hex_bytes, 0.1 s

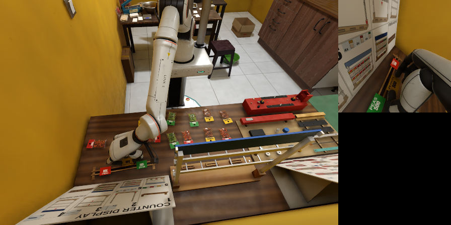R -189 702 246, -4 100 0, -98 -4 -21, 25, tips 23 33 155, 24 97 157, 9 62 97, -14 58 87, -30 57 78. Base. Camera 743, 1 79 61, 100 -1 0

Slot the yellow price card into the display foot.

7976EF7F37F17E57AFEDC800800800800800800800800800800800800800800800800800800
